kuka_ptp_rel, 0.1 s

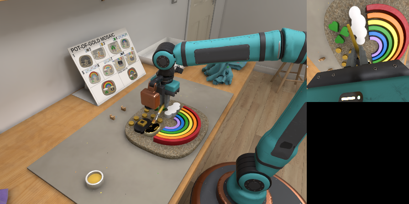R joints -34 -15 118 -4 78 -71, 426 228 101, 2 -6 -100, -96 -27 0, 10. Camera -124 783 645, 61 -55 -57, -65 -76 2

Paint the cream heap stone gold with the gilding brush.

PTP_REL {A1 0.14, A2 -0.03, A3 0.02, A4 0.00, A5 0.01, A6 -0.14}
GRIP(6.4)
